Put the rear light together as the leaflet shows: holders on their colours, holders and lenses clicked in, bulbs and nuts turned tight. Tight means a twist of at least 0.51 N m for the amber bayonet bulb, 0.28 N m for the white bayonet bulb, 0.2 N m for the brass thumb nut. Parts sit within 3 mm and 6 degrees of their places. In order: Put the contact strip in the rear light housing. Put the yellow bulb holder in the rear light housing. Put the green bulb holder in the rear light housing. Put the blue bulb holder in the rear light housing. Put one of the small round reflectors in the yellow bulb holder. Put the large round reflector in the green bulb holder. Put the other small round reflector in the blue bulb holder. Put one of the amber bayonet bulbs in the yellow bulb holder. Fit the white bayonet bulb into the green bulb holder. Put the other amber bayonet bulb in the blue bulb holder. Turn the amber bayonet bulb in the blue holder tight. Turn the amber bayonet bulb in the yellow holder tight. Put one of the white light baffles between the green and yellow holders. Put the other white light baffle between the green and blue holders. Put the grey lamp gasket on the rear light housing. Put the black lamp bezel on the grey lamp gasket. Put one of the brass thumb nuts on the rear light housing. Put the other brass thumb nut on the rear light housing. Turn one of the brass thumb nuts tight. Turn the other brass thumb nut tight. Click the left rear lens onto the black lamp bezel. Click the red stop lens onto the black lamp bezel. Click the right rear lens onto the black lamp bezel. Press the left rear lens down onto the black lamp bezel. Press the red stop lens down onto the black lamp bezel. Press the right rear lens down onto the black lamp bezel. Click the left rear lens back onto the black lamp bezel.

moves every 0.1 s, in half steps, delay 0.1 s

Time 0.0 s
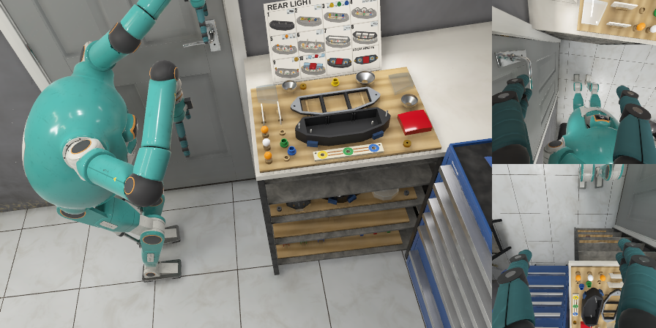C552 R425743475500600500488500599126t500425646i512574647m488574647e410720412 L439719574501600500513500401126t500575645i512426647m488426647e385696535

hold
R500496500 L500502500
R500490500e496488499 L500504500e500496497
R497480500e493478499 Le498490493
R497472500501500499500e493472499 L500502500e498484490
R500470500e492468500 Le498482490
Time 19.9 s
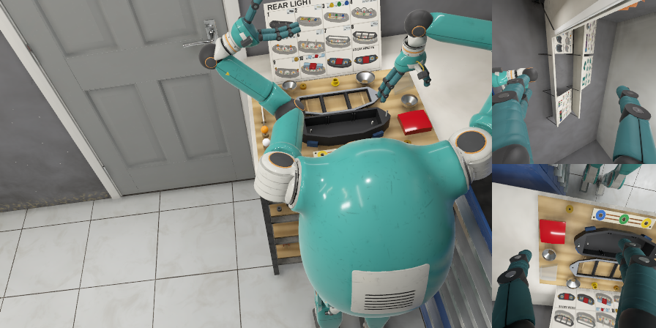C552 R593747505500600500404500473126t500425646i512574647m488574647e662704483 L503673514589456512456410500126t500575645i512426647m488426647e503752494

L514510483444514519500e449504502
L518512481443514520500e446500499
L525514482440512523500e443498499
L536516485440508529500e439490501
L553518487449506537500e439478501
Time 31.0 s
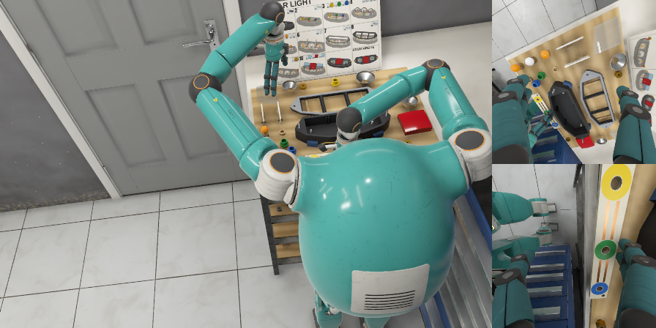C552 R545795472500600506493494600123t500433646i512573647m488573647e610735504 L497747535500600500536500593126t500575645i512426647m488426647e447708482

R499500510t500507500
R499500510t500505500
R499500510t500504499
R499500510t500503499
R499500507t500503500
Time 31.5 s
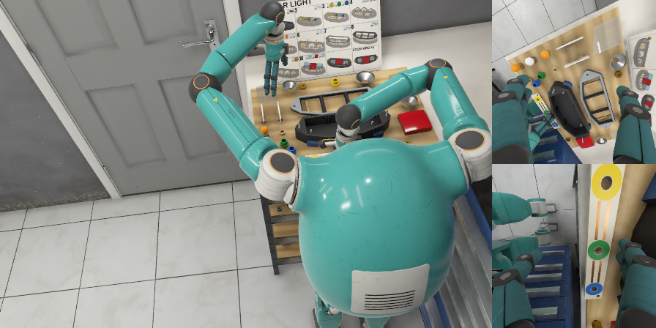C552 R545795475500600505493495600113t500443645i512574646m488573646e612734504 L497747535500600500536500593126t500575645i512426647m488426647e447708482

R500500506t500503500
R500500506
R500500506t500502500
R500500506t500502500
R499498507
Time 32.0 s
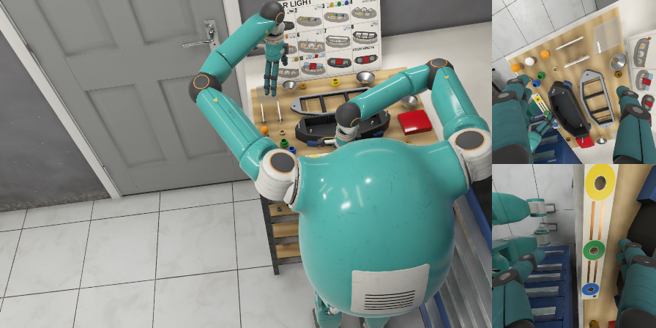C552 R545795477500600505493495600110t500447645i512574646m488573646e613734504 L497747535500600500536500593126t500575645i512426647m488426647e447708482

R499498507
R500500506t500495501i500499501m500498501
R499500507t500500502i500492503m500492503
R499502507t500514502i500482505m500482505
R499500507t500531498i500472505m500471505
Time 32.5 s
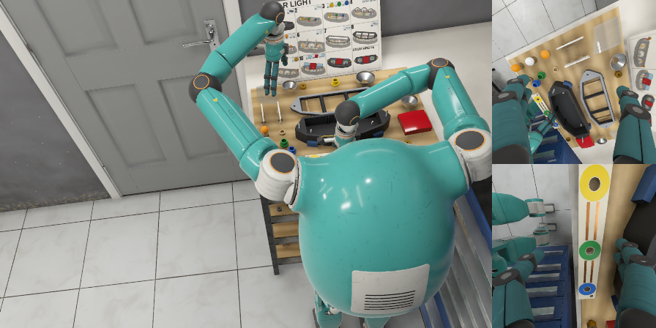C552 R545794479500600506493494600106t500446647i512569649m488568648e613734504 L497747535500600500536500593126t500575645i512426647m488426647e447708482

R500500506t500531496i500473503m500473503
R500500503i500480501m500480501
R501504501i500485499m500485499
R501504501t500504499i500488498m500487498
R501504501t500518491i500474490m500474490
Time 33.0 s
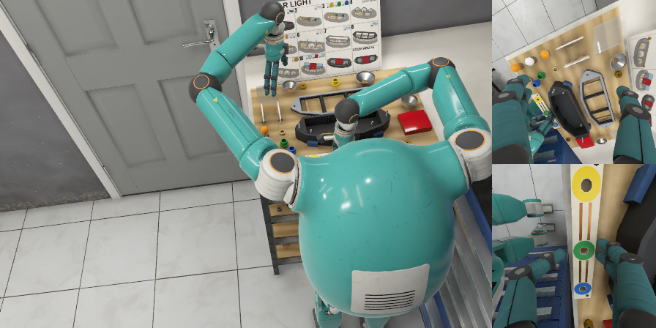C552 R545794481500600507493493600045t500479643i512542652m488541652e614733504 L497747535500600500536500593126t500575645i512426647m488426647e447708482

R500504503t500518490i500476490m500476490
Rt500489504i500493497m500494497
R499500504t500484505i500499500
R499498504t500483505i500501501
R500500506t500493502i500501501
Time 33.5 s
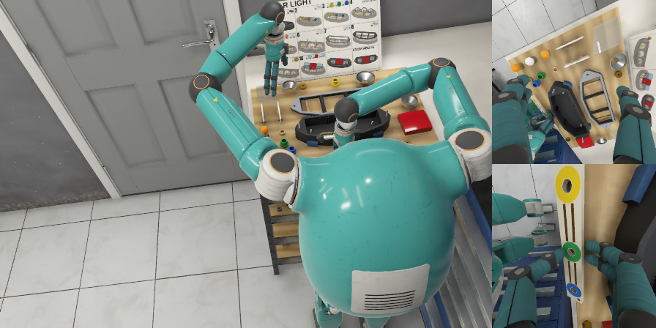C552 R545794481500600505493494600035t500474645i512526646m488526646e614734504 L497747535500600500536500593126t500575645i512426647m488426647e447708482

R500500506t500499500
R499500504t500502499i500501500
R499500504
R499500504t500501500
R500500506
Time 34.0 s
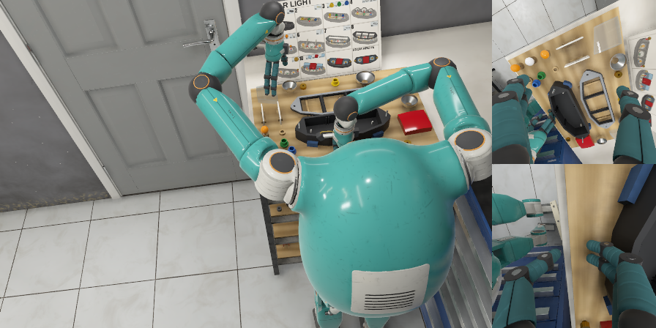C552 R544794483500600505493495600038t500471645i512527646m488527646e615734504 L497747535500600500536500593126t500575645i512426647m488426647e447708482

hold
hold
hold
hold
hold
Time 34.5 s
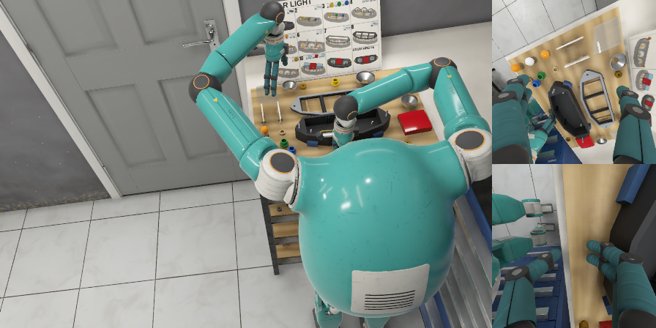C552 R544794483500600505493495600038t500471645i512527646m488527646e615734504 L497747535500600500536500593126t500575645i512426647m488426647e447708482

R500482500t500496500i500504500m500504500
R500462500
R501450499500498500500t500497500
R504446498499496499500
R511440500497488500500
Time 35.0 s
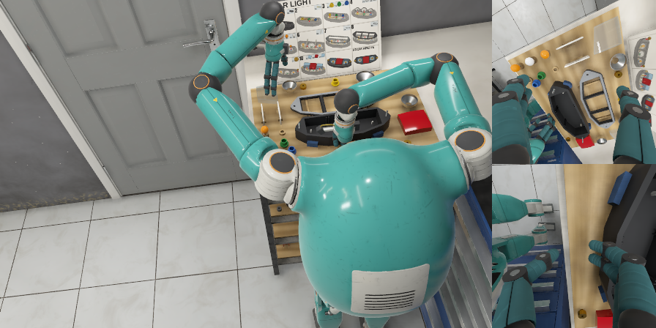C552 R545786483500600505492495600045t500468645i512530646m488530646e615730504 L497747535500600500536500593126t500575645i512426647m488426647e447708482

R520436499496480499500
R527440498496476499500
R527446498496474499500
R523458499496478499500
R516470501496484499500
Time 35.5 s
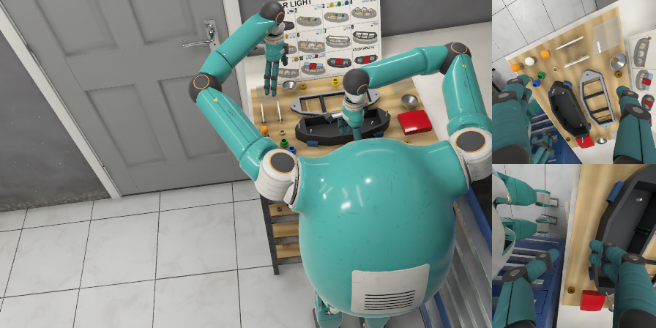C552 R551770483499600502473498596046t500468645i512531646m488530646e621721503 L497747535500600500536500593126t500575645i512426647m488426647e447708482

R508484500
R503496500499498499500
R500500500
hold
hold
B498502503
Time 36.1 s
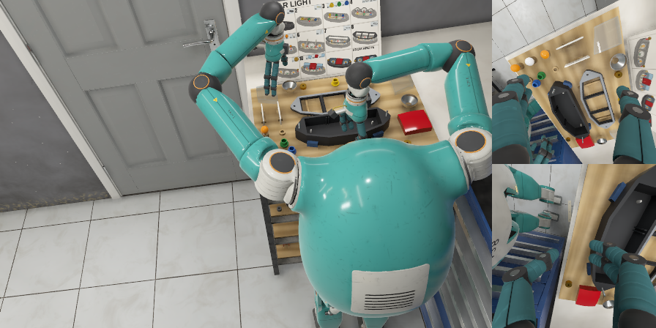C552 R552767483500600500467500595046t500468645i512531646m488530646e623719503 L497747535500600500536500593126t500575645i512426647m488426647e447708482

B496507508
B493511514
B490516519
B487520524
B484523528
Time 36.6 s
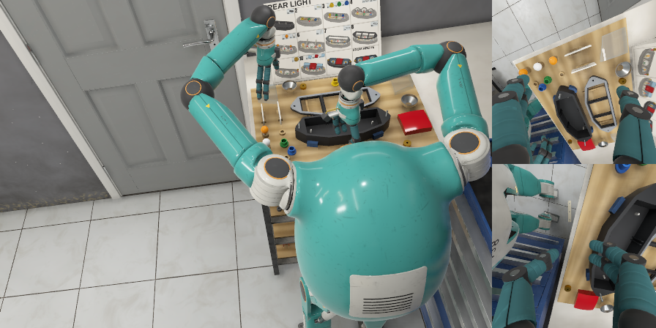C552 R545767480500600500464500593046t500468645i512531646m488530646e615719503 L488747530500600500532500595126t500575645i512426647m488426647e440708475

B481526533
B480529536
B478532540
B476534542
B476534543
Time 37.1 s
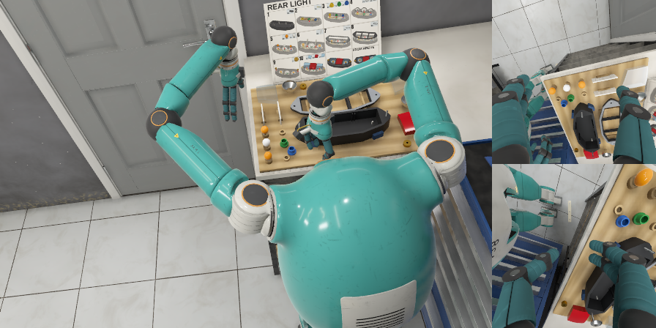C552 R522767467500600500452500588046t500468645i512531646m488530646e588719498 L459747509500600500520500598126t500575645i512426647m488426647e418708449

B475535545
B475536546
B474536546
B475535544
B477534542
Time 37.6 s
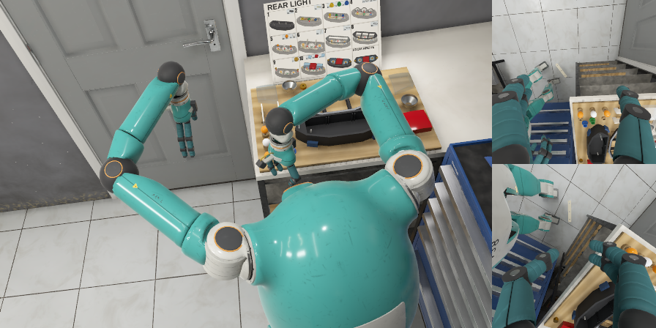C552 R494767445500600500438500578046t500468645i512531646m488530646e554719488 L425747476500600500503500600126t500575645i512426647m488426647e395708410

B478532540
B480529537
B482526533
B484523529
B486520525
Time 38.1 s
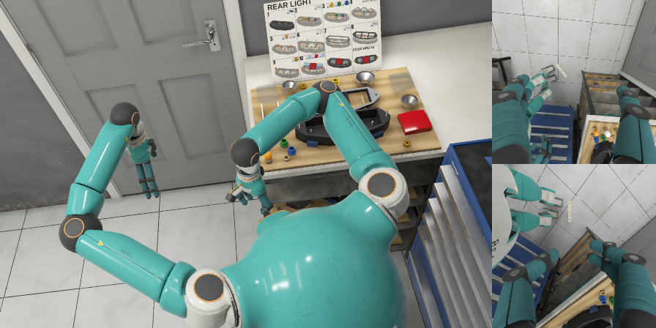C552 R474767423500600500427500568046t500468645i512531646m488530646e526719474 L400747443500600500488500599126t500575645i512426647m488426647e381708373

B489516520
B492512514
B495508509
hold
hold
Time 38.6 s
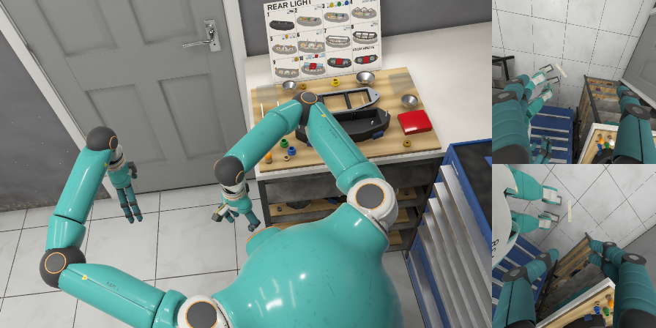C552 R465767411500600500422500563046t500468645i512531646m488530646e515719466 L391747426500600500481500598126t500575645i512426647m488426647e377708356

hold
hold
hold
R516510509500496500500 L511520494500496500500t500492500i500508500m500508500
R536522523500492500500 L527544492500492500500t500488500i500512500m500512500
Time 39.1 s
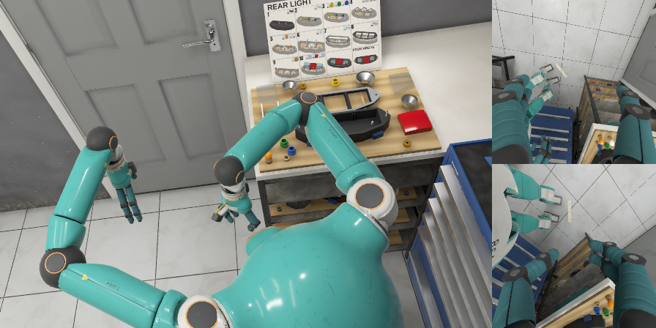C552 R465767411500600500422500563046t500468645i512531646m488530646e515719466 L391747426500600500481500598126t500575645i512426647m488426647e377708356

R555532535500488500500 L542566490500490500500t500489500i500511500m500511500
R569538543500486500500 L552580486500488500500t500491499i500511499m500511499
R575544548500484500500 L557588483500486500500t500493500i500511500m500511500
R578544548500482500500 L557590483500484500500t500494500i500511500m500511500
R577544547500482500500 L557590483500484500500t500494500i500512500m500512500
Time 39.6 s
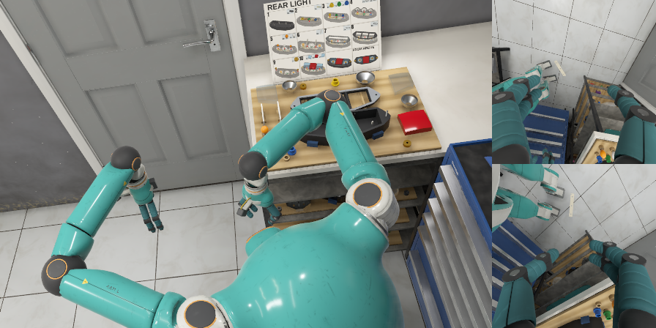C552 R481776421500600500416500554046t500468645i512531646m488530646e534725472 L402766423500600500471500596099t500560646i512444647m488444647e375716354

R572542546500484500500 L555586483500486500500t500493500i500512500m500512500
R555532535501488499500 L542564487500490500500t500493500i500512500m500512500
R538522524501492499500 L527542492500492497500t500492500i500505500m500505500
R527516517500494500500e545510493 L520534494500494497500t500491500i500505500m500505500
R526516516500494500500e542546490 L520534494500496500500t500491500
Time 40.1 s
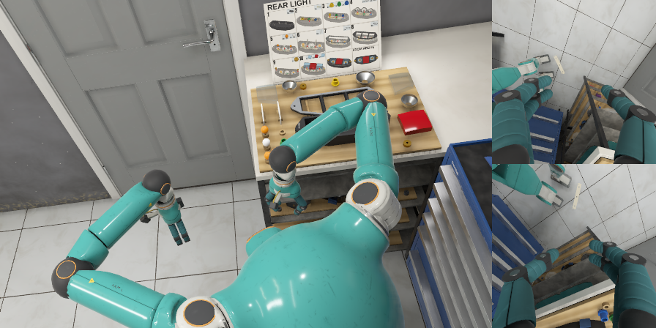C552 R498786432500600500409500542046t500468645i512531646m488530646e560729472 L415785420500600500460500592073t500550646i512460647m488460647e375725357

R525516518500494500500e535602480 L520532494500496500500t500500499
R526518519501494501500e528646464 L521532495500494500500t500501500i500501500m500501500
R532522519501494501500e525658447 L522536494500494500500t500499500i500501500m500501500
R536526520501494499500e528622447 L524540492500494500500t500484499i500511499m500511499
R535526521501494499500e538568456 L527540492500494500500t500498500i500501500m500500499
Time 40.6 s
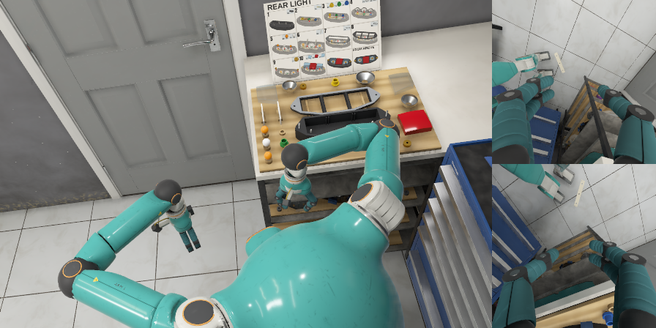C552 R506790436499600499407499536046t500468645i512531646m488530646e570757464 L420795418500600500455500589066t500545646i512462647m488462647e376731359

R533528520501492499500e545536463 L528542493500492500500t500495500i500502500m500502500
R546544521501490499500e563540447 L538560489500490500500t500503500i500495500m500495500
R559566519501484499500e587530436 L550580484500488500500
R558580511501482501500e602480450 L556590481500484500500
R550586505501482501500e589454466 L556590484500484500500
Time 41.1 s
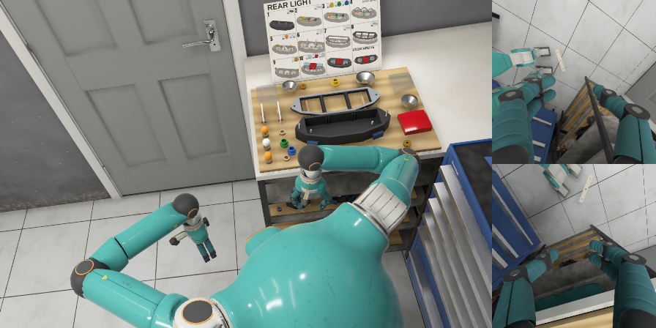C552 R518802442501600499404501527046t500468645i512531646m488531646e587771450 L430811415500600500448500585058t500538645i512464646m488464646e379740363

R544592497503484500500e568472462 L556590484500486500500i500499500
R538594492501484501500 L556590484501486501500
R535594489500484500500e539516449 L557590483501484501500
R536594487500486500500e532522448 L557592483500484500500
R535594486501486501500 L558588485500486500500
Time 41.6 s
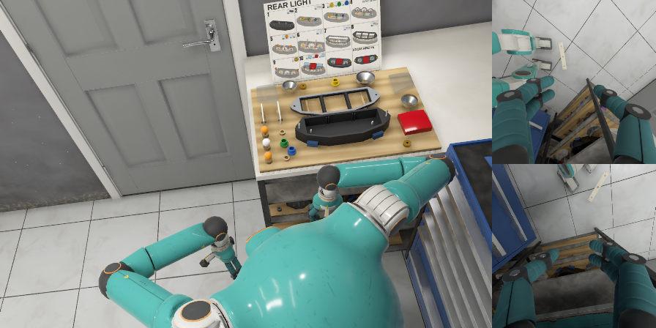C552 R530827441500600500401500511046t500468645i512531646m488531646e604766439 L446836411500600500436500577060t500539645i512462646m488463646e388759367

R536594487501486501500 L556584484500486500500
R535592489500486500500 L546570486501488501500e541550503
R534590488500486500500 L535554489503490500500e531536502
R527574489501488501500 L518530495
R520552494503490500500
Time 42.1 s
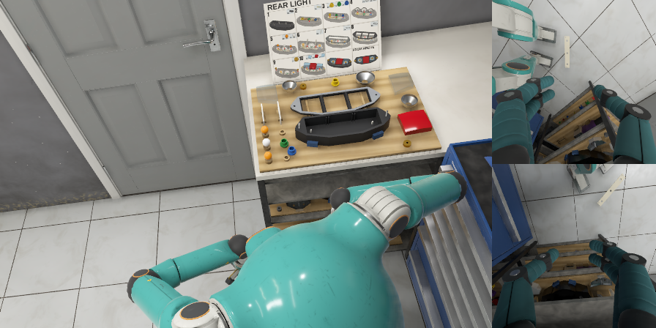C552 R540853437500600499400500497046t500468645i512531646m488531646e609771428 L459857408500600500427500568060t500539645i512462646m488463646e400775369

R511528497 L499500501500500500500
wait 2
R500500500
hold
B501503500
B503508501
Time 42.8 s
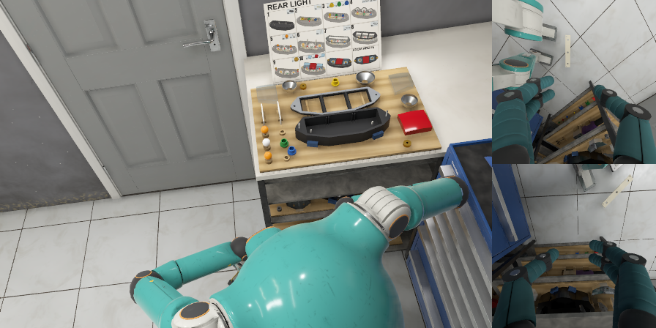C552 R543860436500600500400500492046t500468645i512531646m488531646e610772426 L460858407500600500426500568060t500539645i512462646m488463646e401776369

B506513501
B509518500
B511524500
B512528500
B514531500
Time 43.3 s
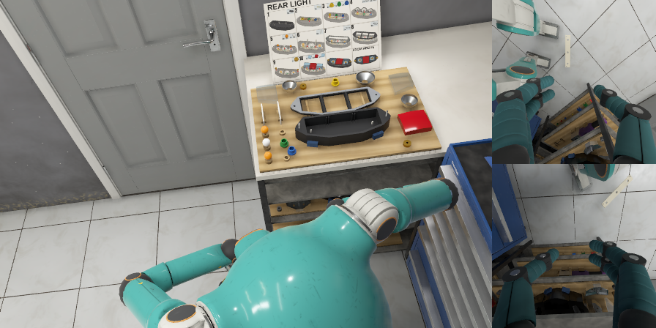C552 R534860435500600500400500492046t500468645i512531646m488531646e601772425 L451858406500600500426500568060t500539645i512462646m488463646e392775367

B516533500
B517535500
B516535500
B516535500
B516534500
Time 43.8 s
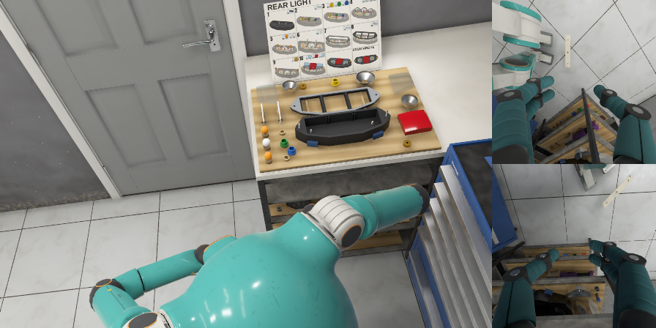C552 R514860432500600500400500492046t500468645i512531646m488531646e581772421 L431858402500600500426500568060t500539645i512462646m488463646e372775364

B515532500
B513529500
B511525501
B510520501
B508516500
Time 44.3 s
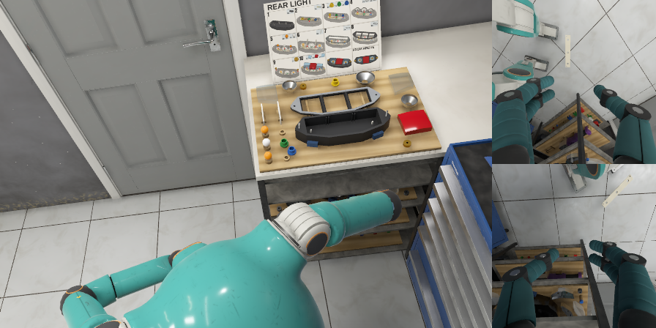C552 R495860428500600500400500492046t500468645i512531646m488531646e563772418 L412858399500600500426500568060t500539645i512462646m488463646e354775360

B505511500
hold
hold
hold
hold
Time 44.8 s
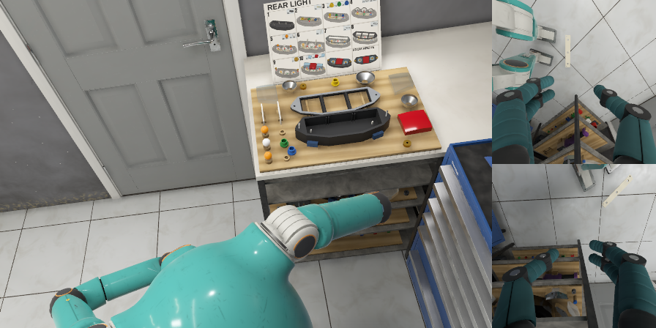C552 R490860428500600500400500492046t500468645i512531646m488531646e557772418 L407858398500600500426500568060t500539645i512462646m488463646e348775360

hold
hold
hold
hold
R501502499 L501504499
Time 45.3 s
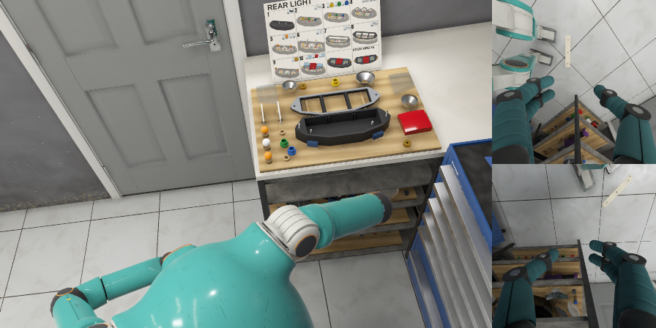C552 R490860428500600500400500492046t500468645i512531646m488531646e557772418 L407858398500600500426500568060t500539645i512462646m488463646e348775360

R503510497e500506503 L503510497e498518496
R501518496499500499500e499512507 L503518497499500499500e497534494
R501522496e499518510 L503524494e494546495
R501526499e499522510 L500528497e491550497
R501534499499500499500e499528510 L501534499499500499500e492560500
